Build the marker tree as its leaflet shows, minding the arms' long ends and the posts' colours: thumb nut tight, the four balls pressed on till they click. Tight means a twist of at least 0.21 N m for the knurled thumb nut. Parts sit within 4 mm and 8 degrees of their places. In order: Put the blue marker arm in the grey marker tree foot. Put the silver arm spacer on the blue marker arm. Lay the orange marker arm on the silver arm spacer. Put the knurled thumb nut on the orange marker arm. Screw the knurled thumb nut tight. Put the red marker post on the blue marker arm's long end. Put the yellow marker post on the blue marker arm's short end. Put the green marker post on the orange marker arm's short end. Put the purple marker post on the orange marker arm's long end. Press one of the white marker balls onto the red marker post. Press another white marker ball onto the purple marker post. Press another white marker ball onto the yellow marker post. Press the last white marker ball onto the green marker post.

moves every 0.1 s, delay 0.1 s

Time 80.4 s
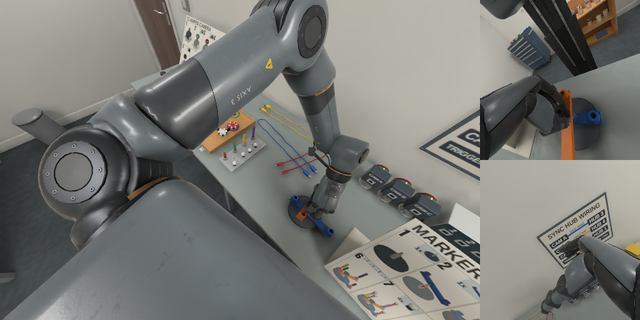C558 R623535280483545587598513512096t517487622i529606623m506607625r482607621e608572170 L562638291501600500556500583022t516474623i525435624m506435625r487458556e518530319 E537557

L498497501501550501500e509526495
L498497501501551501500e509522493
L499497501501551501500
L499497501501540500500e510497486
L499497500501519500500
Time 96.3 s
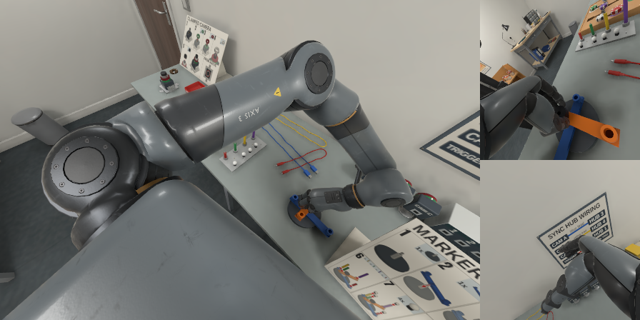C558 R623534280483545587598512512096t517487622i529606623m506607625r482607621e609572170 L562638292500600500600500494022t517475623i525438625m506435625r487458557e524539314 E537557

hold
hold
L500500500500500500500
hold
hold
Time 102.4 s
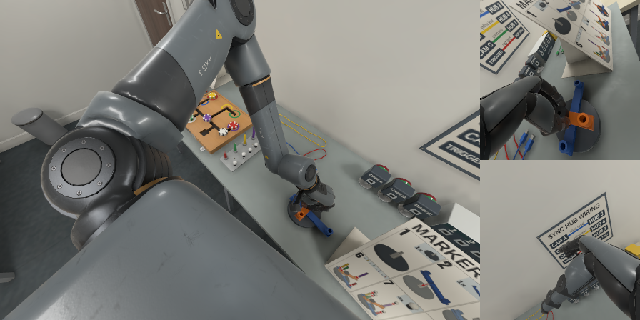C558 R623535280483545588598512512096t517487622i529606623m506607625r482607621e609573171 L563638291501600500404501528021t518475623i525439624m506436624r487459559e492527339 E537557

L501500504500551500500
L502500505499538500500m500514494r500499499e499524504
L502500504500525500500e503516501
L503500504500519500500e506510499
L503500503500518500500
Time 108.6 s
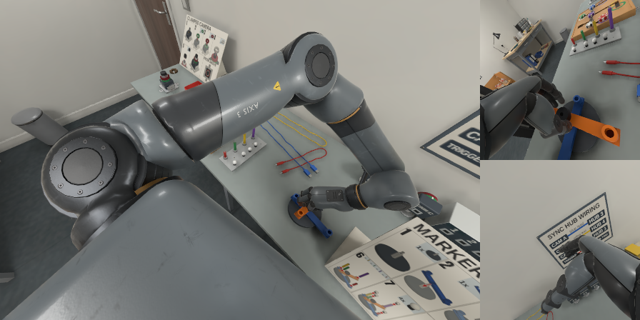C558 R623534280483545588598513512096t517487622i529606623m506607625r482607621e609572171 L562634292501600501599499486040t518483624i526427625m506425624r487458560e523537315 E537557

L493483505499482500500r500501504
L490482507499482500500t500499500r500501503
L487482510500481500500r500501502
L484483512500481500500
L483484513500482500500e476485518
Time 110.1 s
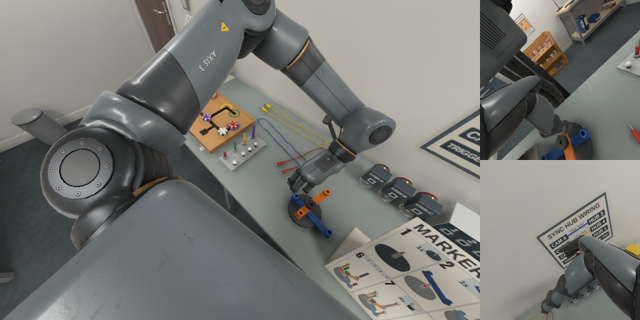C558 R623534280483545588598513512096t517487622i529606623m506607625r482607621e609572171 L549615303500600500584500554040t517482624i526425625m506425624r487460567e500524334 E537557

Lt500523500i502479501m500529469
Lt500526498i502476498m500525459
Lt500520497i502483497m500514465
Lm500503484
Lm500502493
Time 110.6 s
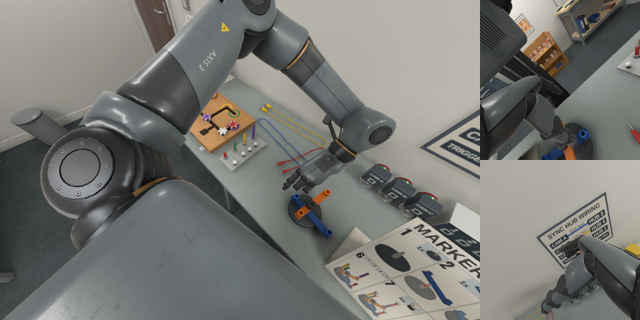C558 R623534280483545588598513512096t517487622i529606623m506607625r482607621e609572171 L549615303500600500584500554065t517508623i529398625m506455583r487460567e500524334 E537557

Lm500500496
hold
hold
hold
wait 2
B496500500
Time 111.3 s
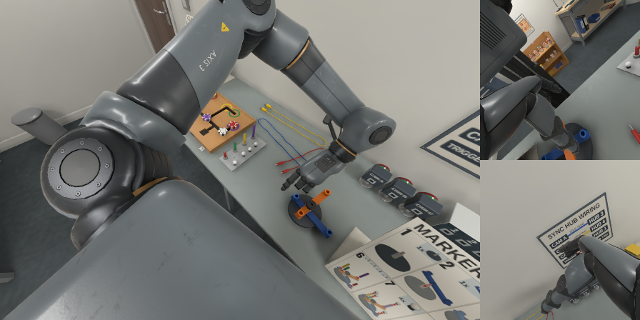C558 R623534280483545588598513512096t517487622i529606623m506607625r482607621e609572171 L549615303500600500584500554071t517513622i529395624m506456575r487460567e500524334 E537557

B484500500
B468500500
B455500502
B450500503
B453500503
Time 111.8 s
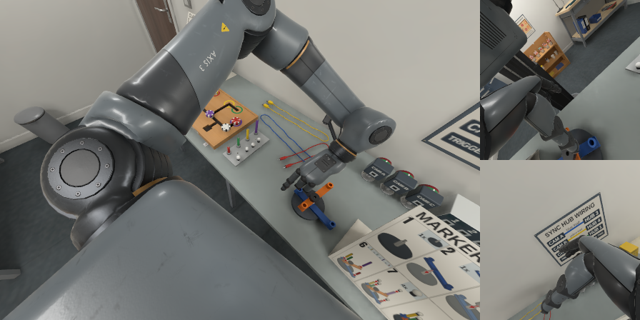C558 R623534280483546587598513512096t517487622i529606623m506607625r482607621e608571169 L548616303500600500584500554071t517513622i529395624m506456575r487460567e499524332 E537557

B465500502
B480500502
hold
hold
hold
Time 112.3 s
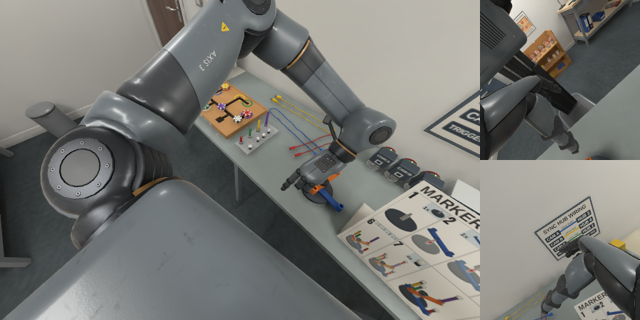C557 R623533280484545588598512512096t517487622i529606623m506607625r482607621e610572171 L549615303500600501585499553071t517513622i529395624m506456575r487460567e501524334 E537557

hold
hold
hold
hold
hold
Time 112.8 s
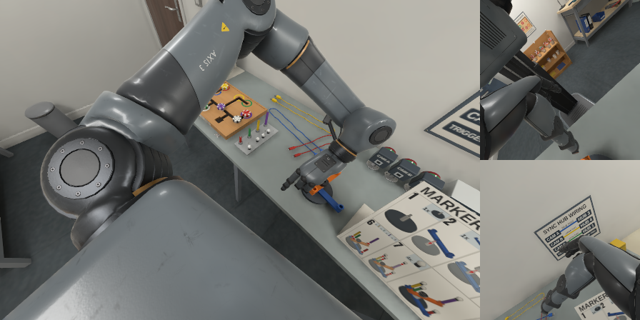C557 R623533280483545588598512512096t517487622i529606623m506607625r482607621e610572171 L549615303500600500584499554071t517513622i529395624m506456575r487460567e501524334 E537557

hold
hold
hold
hold
hold
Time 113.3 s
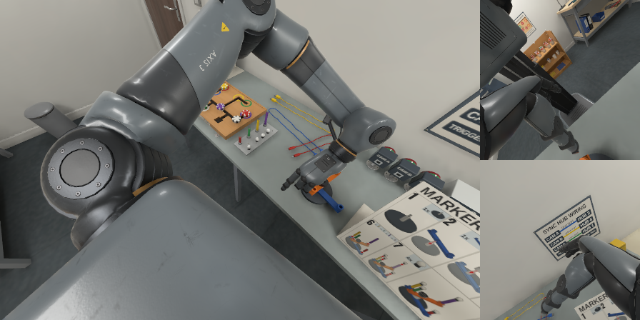C558 R623534280483545588598512512096t517487622i529606623m506607625r482607621e609572171 L549615303500600500584500554071t517513622i529395624m506456575r487460567e501524334 E537557

hold
hold
hold
hold
hold
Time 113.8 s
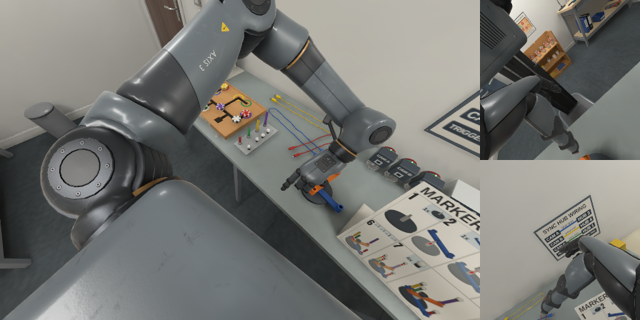C558 R623534280483545588598513512096t517487622i529606623m506607625r482607621e609572171 L549615303500600500584500554071t517513622i529395624m506456575r487460567e500524334 E537557

hold
hold
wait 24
L495501506501492498500t500489502i499509502
L491503511501486496500t500484502i498514502
L492502509500490497500t500483501i498515501
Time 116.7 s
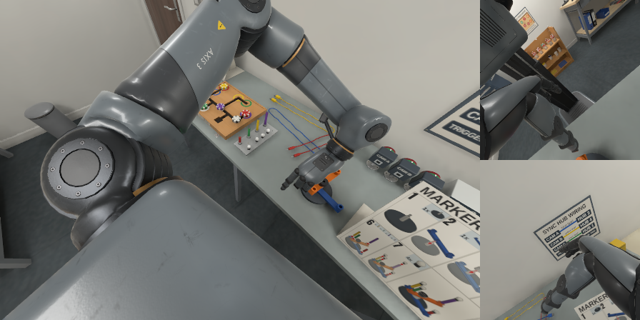C558 R623534280483545588598513512096t517487622i529606623m506607625r482607621e609572171 L547615305502600501580498560063t517508623i529399625m506456575r487460567e498524335 E537557

L496500504500496499500t500488500i499511500
Lt500489500i499509500
Lt500487500i499510500
Lt500492500i499510500
Lt500491500i499510500
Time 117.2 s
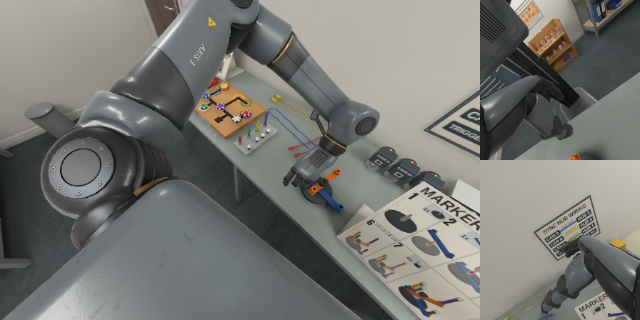C558 R623534280483545588598513512096t517487622i529606623m506607625r482607621e609572171 L546616306504600502576496565032t517486624i527418625m506456575r487460567e494523337 E537557

Lt500499500i500503500
L500502499499500499500t501488498i499512497m500500498r500500498
L501505494496499498500t500501500i500503500m500501500r500499500
L502508489493498496500t500499500i500504500r500500501
L503511484490496494500t500490498i499511498m500500499r500500499e495509505
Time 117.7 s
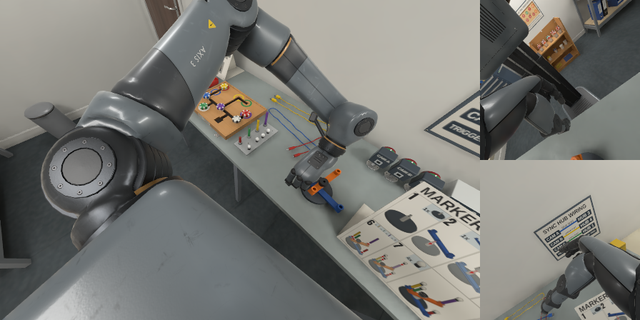C558 R623534280483545588598513512096t517487622i529606623m506607625r482607621e609572171 L547617305506600498575497566019t517479623i526430624m506456574r487460566e494525337 E537557

L504514480488494493500t499500500i500499500m500499500r500500501e493511506
L506516476485491491500t500501500e489518509
L509517472483489489500t500506501m500500501r500500501e485524511
L512516470482487487500e483527511
L516513470482484486500e480532511
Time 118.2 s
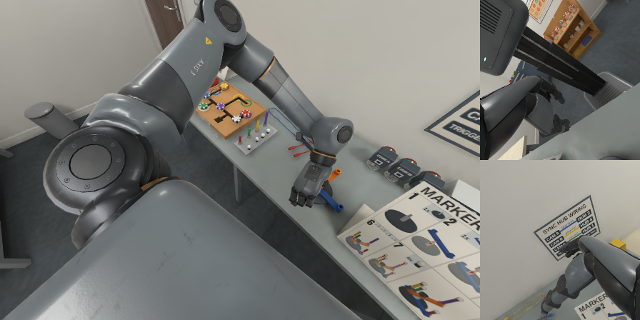C558 R623533280483545588598513512096t517487622i529606623m506607625r482607621e609571171 L552625289527592472562505578020t517479623i526428625m506456575r487460567e488536342 E537557

L520509470483481485500e477534510
L524505472484479485500e477536507
L529499474484478486500
L533491479485477486500
L536483484486476486500
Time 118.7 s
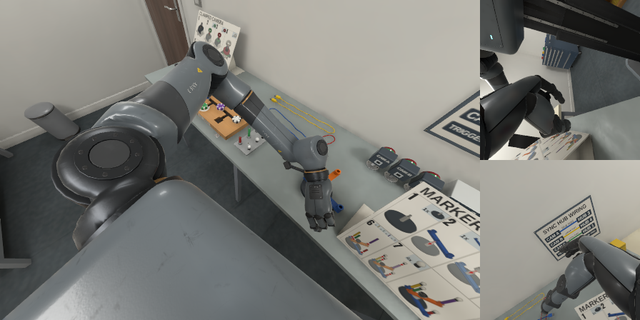C558 R623534280483545588598513512096t517487622i529606623m506607625r482607621e609572171 L568626275560572465532519593020t517479623i526428625m506456575r487460567e477556345 E537557

L539475492487475486500
L538469502488473487500e475546491
L535466515488471489500e472548487
L530467530487469490500e471547483
L523471543488468492500e470544480
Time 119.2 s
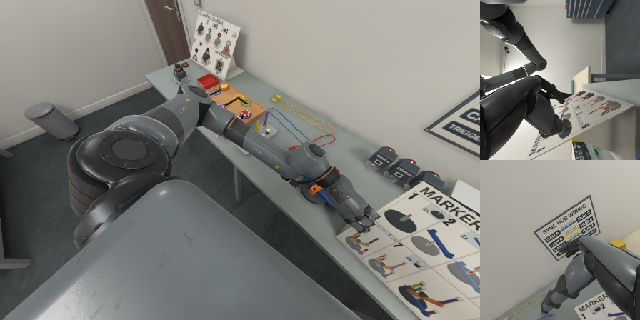C558 R623534280483545588598513512096t517487622i529606623m506607625r482607621e609572171 L586611278584553485494536593021t517479623i526428625m506456575r487460567e468574342 E537557

L514476556489466495500
L504482567489465498500
L492491574489465500500
L480500579490464502500e465534466
L468508581490465505500e465531464
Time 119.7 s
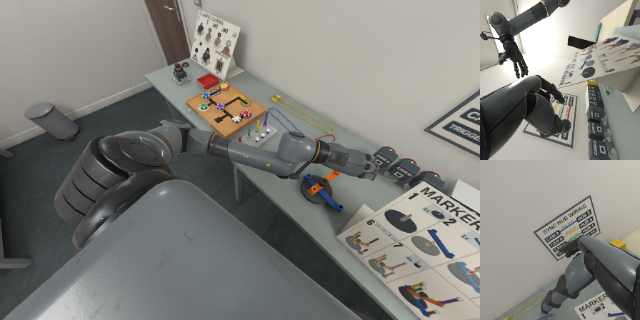C558 R623534280483545588598513512096t517487622i529606623m506607625r482607621e609572171 L587602318579553532440554559021t517479623i526428625m506456575r487460567e447596327 E537557

L456515578491466507500e466525463
L446521573492467509500e467520463
L439524566492469510500e469516463
L432526559492471511500e471512464
L429525549493473511500e473508466
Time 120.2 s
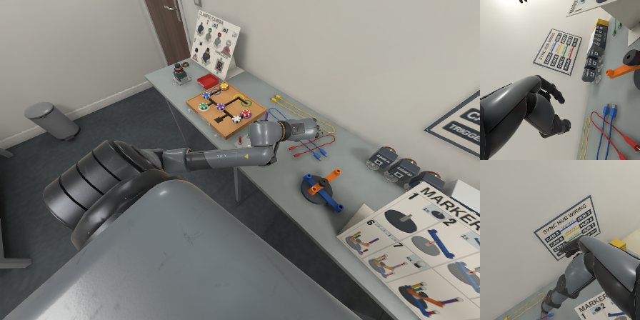C558 R623534280483545588598513512096t517487622i529606623m506607625r482607621e609572171 L560613354546569556413548511021t517479623i526428625m506456575r487460567e433604313 E537557

L428524541493475511500e476505468
L429522533494477512500e479503470
L434520525494480511500e482501474
L440517518495483510500e484499477
L446513513496485509500e486498481
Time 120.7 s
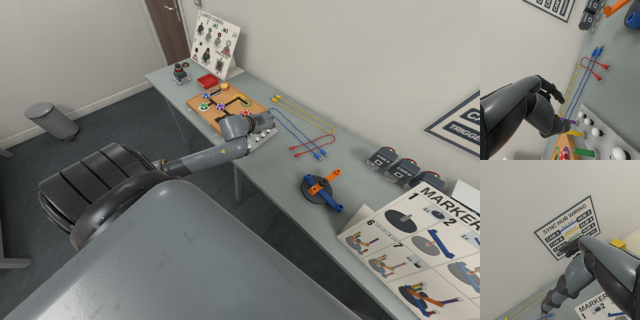C558 R623534280483545588598513512096t517487622i529606623m506607625r482607621e609572171 L518627372505583556410527467021t517479623i526428625m506456575r487460567e418605295 E537557

L455510509496487508500e489498484
L464507506497490506500e492499488
L474505504498493505500e494499491
L484503503e497499495
hold
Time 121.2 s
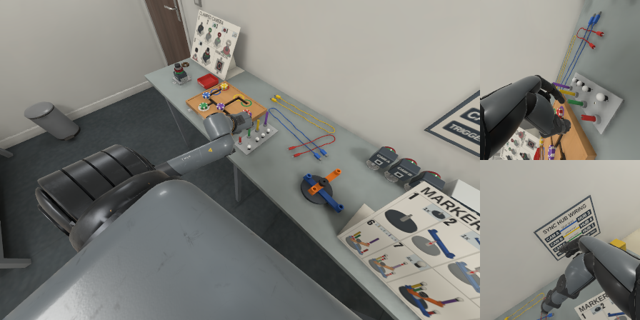C558 R623533280483545588598513512096t517487622i529606623m506607625r482607621e609572171 L501630375488585551414517452021t517479623i526428625m506456575r487460567e414604289 E537557

L499501500500499501500
hold
L500500500
Lt500498500i500502500
L500505500
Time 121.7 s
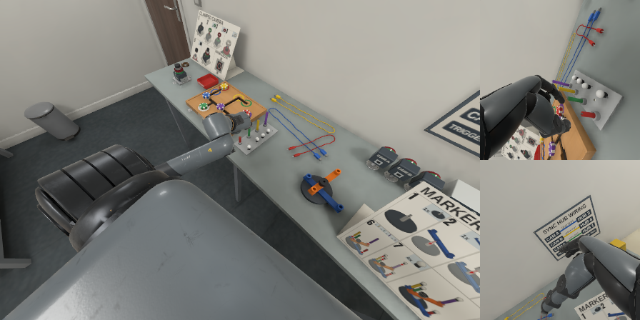C558 R623534280483545588598513512096t517487622i529606623m506607625r482607621e609572171 L500631375487585551414516452020t517479623i526428625m506456575r487460567e414604289 E537557

L500513500t500489498i499510498m500500499r500500498
L500520500t500497500i500503500m500500501r500501500
L500522500t500491499i499509498m500500499r500500499
L499521500t500504501i500498501m500500501r500500501
L500519500t500502501
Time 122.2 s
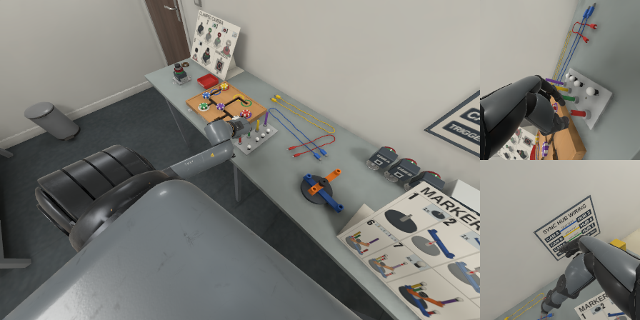C558 R623534280483545588598513512096t517487622i529606623m506607625r482607621e609572171 L500640375487585551414516451008t517471623i525437624m506456574r487460566e415607285 E537557

L500515500
L500510500
L500506500i500499500
hold
hold
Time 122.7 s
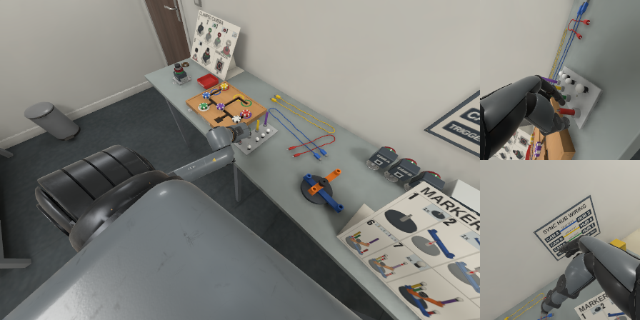C558 R623534280483545588598513512096t517487622i529606623m506607625r482607621e609572171 L500645375487585551414516451014t517475624i525433625m506456575r487460567e417608284 E537557

hold
Lt500495500i500504500
Lt500494500
Li500505500
Lt500495500i500505500
Lt500495500i500505500
Lt500495500i500505500
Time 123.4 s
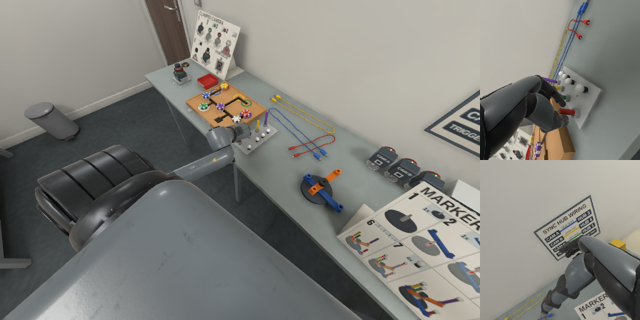C558 R623534280483545588598513512096t517487622i529606623m506607625r482607621e609572171 L500645375487585551414516451005t517469624i525438625m506456575r487460567e417608284 E537557

Lt500495500i500505500
Lt500499500i500502500
Lt501496498i500504498m500500499r500500499
Lt501492497i499508497m500500497r500500497
Lt501489496i499510496
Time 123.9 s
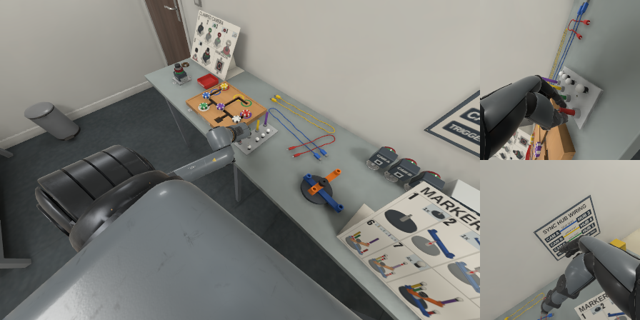C558 R623534280483545588598513512096t517487622i529606623m506607625r482607621e609572171 L500645375487585551414516452000t517466624i525441625m506456575r487460567e417608284 E537557

Lm500500497r500500497
Lt502490497m500500497r500500497
Lm500500497r500500497
Lm500500497r500500497
hold
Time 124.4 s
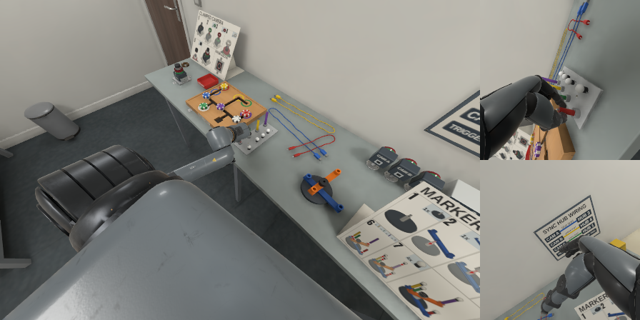C558 R623534280483545588598513512096t517487622i529606623m506607625r482607621e609572171 L500645375487585551414516452000t516464623i524442625m506456570r487460562e417608284 E537557

Lm500500497r500499497
L499496500
L499485500500501500500
L503474497500504500500m500500497r500499498
L512470490500509500500
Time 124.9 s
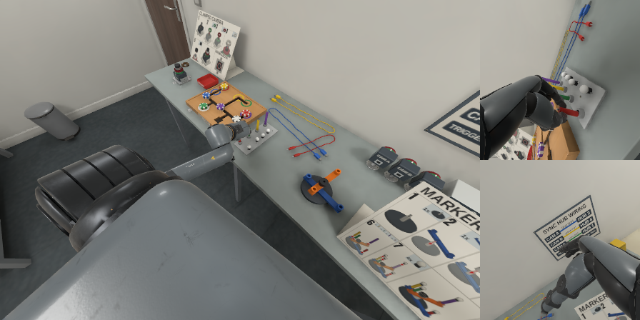C558 R623534280483545588598513512096t517487622i529606623m506607625r482607621e609572171 L500641375488585551413516453000t516464623i524442625m506456566r487459558e416607285 E537557

L523473483500513500500t502494499i499507498r500499499
L534482476500515500500t503496500i500504499m500499500
L542489471500516500500t503496499m500500501r500500502
L544492469499516500500m500500502
L544492468499516499500t501494498i499506498
